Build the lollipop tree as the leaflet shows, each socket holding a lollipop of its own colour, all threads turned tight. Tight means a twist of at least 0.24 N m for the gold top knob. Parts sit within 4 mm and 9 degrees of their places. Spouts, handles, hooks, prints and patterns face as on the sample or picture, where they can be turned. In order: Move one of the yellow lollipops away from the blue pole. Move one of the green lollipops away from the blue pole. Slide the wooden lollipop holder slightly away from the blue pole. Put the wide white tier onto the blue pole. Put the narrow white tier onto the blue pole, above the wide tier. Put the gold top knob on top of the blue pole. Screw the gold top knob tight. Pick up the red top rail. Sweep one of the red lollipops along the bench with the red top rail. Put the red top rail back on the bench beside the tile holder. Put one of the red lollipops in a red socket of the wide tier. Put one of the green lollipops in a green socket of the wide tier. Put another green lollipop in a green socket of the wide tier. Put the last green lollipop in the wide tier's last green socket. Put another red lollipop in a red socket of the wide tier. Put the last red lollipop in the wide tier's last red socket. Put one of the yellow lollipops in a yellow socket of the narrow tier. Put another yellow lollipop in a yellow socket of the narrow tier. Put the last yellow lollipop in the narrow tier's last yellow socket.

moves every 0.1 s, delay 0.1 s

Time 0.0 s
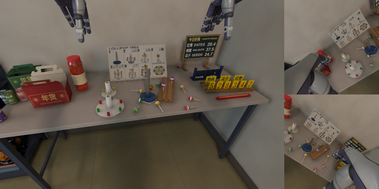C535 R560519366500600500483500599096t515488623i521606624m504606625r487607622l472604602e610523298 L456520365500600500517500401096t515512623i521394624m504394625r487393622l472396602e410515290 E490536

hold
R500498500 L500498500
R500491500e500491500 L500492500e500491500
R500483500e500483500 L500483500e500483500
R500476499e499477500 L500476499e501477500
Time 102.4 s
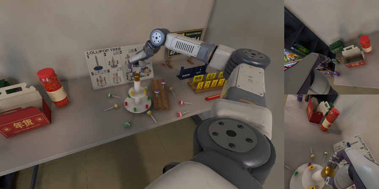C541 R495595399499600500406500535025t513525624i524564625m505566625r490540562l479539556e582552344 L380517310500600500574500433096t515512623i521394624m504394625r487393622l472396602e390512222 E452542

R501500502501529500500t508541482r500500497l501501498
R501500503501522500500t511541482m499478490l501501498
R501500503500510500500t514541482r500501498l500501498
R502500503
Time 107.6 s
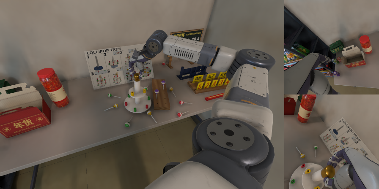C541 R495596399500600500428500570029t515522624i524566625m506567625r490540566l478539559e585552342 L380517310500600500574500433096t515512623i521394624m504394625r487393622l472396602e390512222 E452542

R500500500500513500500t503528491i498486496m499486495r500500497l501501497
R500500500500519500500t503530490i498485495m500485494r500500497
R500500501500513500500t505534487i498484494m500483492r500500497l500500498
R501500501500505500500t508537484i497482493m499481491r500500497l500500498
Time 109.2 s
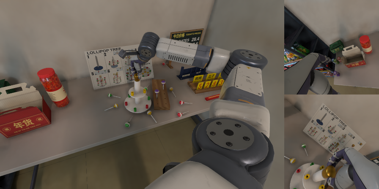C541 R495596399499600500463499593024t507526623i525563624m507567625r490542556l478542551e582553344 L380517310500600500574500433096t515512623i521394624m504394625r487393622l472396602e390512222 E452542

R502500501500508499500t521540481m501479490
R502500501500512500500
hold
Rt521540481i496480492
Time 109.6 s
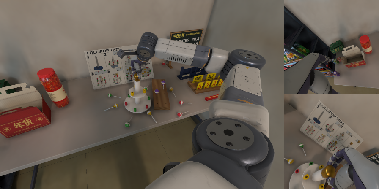C541 R495596399500600501471499596024t508526623i525565625m506565625r490543556l478542551e580554345 L380517310500600500574500433096t515512623i521394624m504394625r487393622l472396602e390512222 E452542

R499500500
hold
Rt515527491i496486495m499487494
R499499500t504507499i499497499m500497499
Rt500499500i500502500m500501500
Rt500497500i500503500m500503500
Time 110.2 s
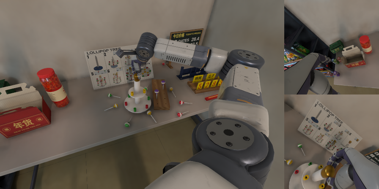C541 R495596399499600501473499596025t508525623i525565625m506566625r490543556l478542551e580554345 L380517310500600500574500433096t515512623i521394624m504394625r487393622l472396602e390512222 E452542

Rt502493500i500506500m500506500r500500501l500500501
Rt505492500i499510500m500510500r500498504l500498503
Rt506495501i499506501m500507501r500499503l501497505
Rt505499501r500499506l500499504
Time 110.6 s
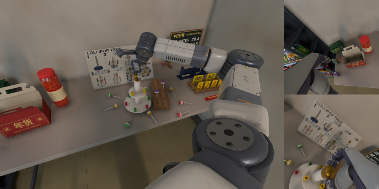C541 R495595399499600501474499596039t510518623i525572625m507573625r490542558l478542552e580554345 L380517310500600500574500433096t515512623i521394624m504394625r487393622l472396602e390512222 E452542

Rr500499505l500500502
Rt501502500i499500500m500499500r500499505l500500502
R500496499r500500502
R501487498r500500502l501500502
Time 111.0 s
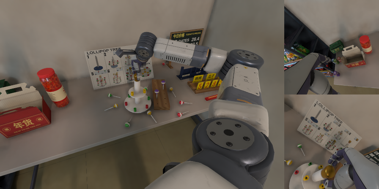C541 R495595399500600500474499597043t514518624i524575626m507576626r490540564l478540557e580554345 L380517310500600500574500433096t515512623i521394624m504394625r487393622l472396602e390512222 E452542

R501476496
R502464493
R503454489l500499501
R504448487
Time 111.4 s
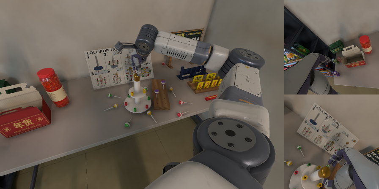C541 R495586398499600500474499597042t514518624i523575626m507575626r490540566l479540559e580553345 L380517310500600500574500433096t515512623i521394624m504394625r487393622l472396602e390512222 E452542

R505446485
R505445485
R505445485
R504446486e482489509
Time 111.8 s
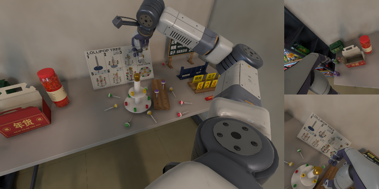C541 R497564392499600501474499597042t515518624i523575626m507575626r490540566l478539559e577551347 L380517310500600500574500433096t515512623i521394624m504394625r487393622l472396602e390512222 E452542

R504448486e480486509
R504455488e481486508
R503466491e484488506
R501482496e489493504
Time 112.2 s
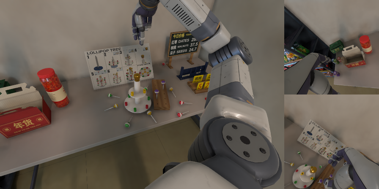C541 R499543386499600501474499597042t515518624i523575626m507575626r490540566l478539559e570546350 L380518310500600500574500433096t515512623i521394624m504394625r487393622l472396602e390512222 E452542

Re495499502
hold
R500501500
B502499499
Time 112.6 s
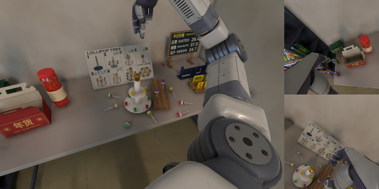C541 R499538385500600500474499597042t515518624i523575626m507575626r490540566l478539559e568545351 L380517310500600500574500433096t515512623i521394624m504394625r487393622l472396602e390512222 E452542

B511494495
B524487488
B535482483
B539480482
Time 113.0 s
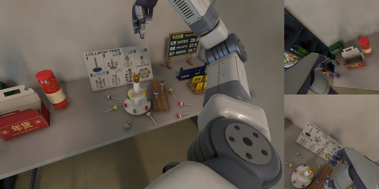C541 R499537385499600501474499596042t515518624i523575626m507575626r490540566l478539559e567545354 L380517310500600501574501433096t515512623i521394624m504394625r487393622l472396602e390512224 E452542

B532484486
B517492493
hold
R503493489501500500500
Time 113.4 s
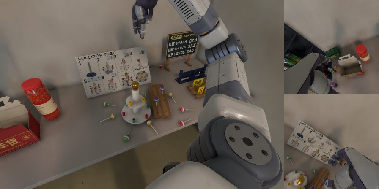C542 R499540385500600499474501597042t515518624i523575626m507575626r490540566l478539559e568544348 L380519310500600499574499433096t515512623i521394624m504394625r487393622l472396602e391512219 E452542

hold
hold
hold
hold
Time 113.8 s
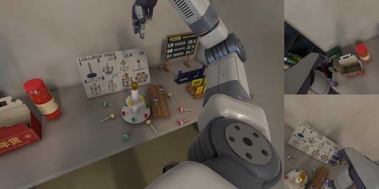C541 R499538385500600501474499596042t515518624i523575626m507575626r490540566l478539559e567545352 L380517310500600500574500433096t515512623i521394624m504394625r487393622l472396602e390512223 E452542

hold
hold
hold
hold
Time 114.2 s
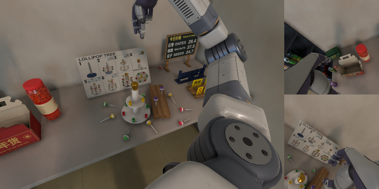C541 R499538385500600500474500597042t515518624i523575626m507575626r490540566l478539559e567545352 L380517310500600500574500433096t515512623i521394624m504394625r487393622l472396602e390512223 E452542

R499502502 L499502502
R500505501e500505500 L500505500e500505500
R501511499e500511500 L500511499e500511500
R501517499e500518500 L500517499e500518500
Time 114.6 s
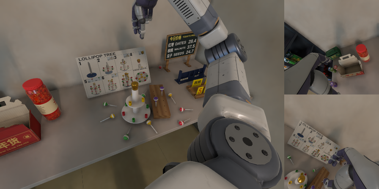C541 R499538385500600500474500597042t515518624i523575626m507575626r490540566l478539559e568545351 L380518310500600500574500433096t515512623i521394624m504394625r487393622l472396602e390512222 E452542

R500523500e501522500 L500523501e499522500
R499527501e503523499 L500527501e498525499
R499525501e502522499 L500525501e499523499
R500522500e501522500 L500523499e499522499
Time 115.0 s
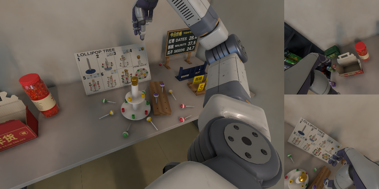C541 R499540385500600500474500597042t515518624i523575626m507575626r490540566l478539559e568545351 L380519310500600500574500433096t515512623i521394624m504394625r487393622l472396602e390513222 E452542

R500520499e499521500 L500520499e500520500
R500521499e500521500 L500520500e500521500
R500519500e499520500 L500519500e501519501
R500520500e499521500 L500520500e501521500
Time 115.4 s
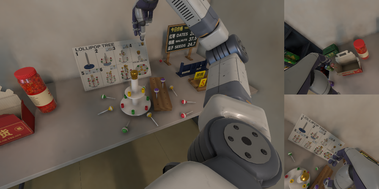C541 R499540385500600500474500597042t515518624i523575626m507575626r490540566l478539559e568545351 L380519310500600500574500433096t515512623i521394624m504394625r487393622l472396602e389513222 E452542

R500521500e499522500 L500521500e500522500
R500522500e500522500 L500522500e500522500
R500522500e500521500 L500522500e500522500
R500522500e500522500 L500522500e500522500
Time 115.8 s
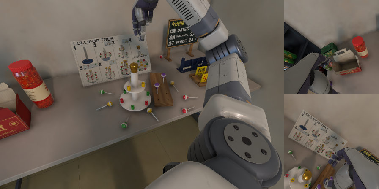C541 R499540385500600500474500597042t515518624i523575626m507575626r490540566l478539559e568545351 L380519310500600500574500433096t515512623i521394624m504394625r487393622l472396602e389513222 E452542

R500522500e500522500 L500522500e500522500
R500518500e498520501 L500519500e501520501
R500513500e496517501 L500513500e503516502
R500506500e497509501 L500506500
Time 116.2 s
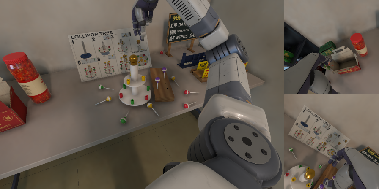C541 R499539385500600500474500597042t515518624i523575626m507575626r490540566l478539559e568545351 L380519310500600500574500433096t515512623i521394624m504394625r487393622l472396602e390513222 E452542

R500502500
hold
hold
hold
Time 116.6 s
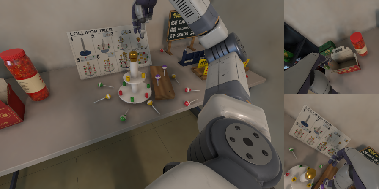C541 R499538385500600500474500596042t515518624i523575626m507575626r490540566l478539559e567544352 L380517310500600500574500433096t515512623i521394624m504394625r487393622l472396602e390512222 E452542

hold
Rt501498501i500503501m500498499
Rt500490502i498512502m499484490
Rt500479501i495522500m498474474
Rt500475498i494524497m500474460 L500500500
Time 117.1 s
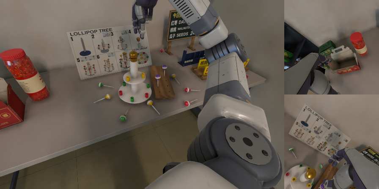C541 R499538385500600500474500597045t515515625i523580627m506569622r490540566l478539559e567544351 L380517310500600500574500433096t515512623i521394624m504394625r487393622l472396602e390512222 E452542

Rt501481497i495517497m498487466
Ri495510497m501495480
Rt500496499i497503499m501498493
Rm501499495
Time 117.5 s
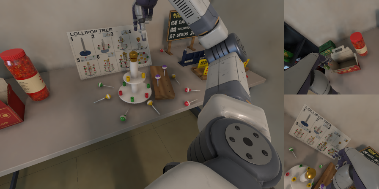C541 R499538385500600500474500597070t515489623i517605624m505544580r490540566l478539559e567544351 L380517310500600500574500433096t515512623i521394624m504394625r487393622l472396602e390512222 E452542

hold
Rt500503501i500496501
R507504501t500511502i500488502
R515509502t500511501i500487501
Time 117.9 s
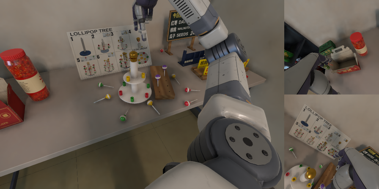C541 R499538385500600500474500597070t515489623i515604624m506543575r490540566l478539559e567544351 L380517310500600500574500433096t515512623i521394624m504394625r487393622l472396602e390512222 E452542

R526514504501500497500t500512500i500487500
R534518505502499495500t500509500i500489500
R541522506503499492500t500511500i500488500
R545525507503499490500t500511500i500488500
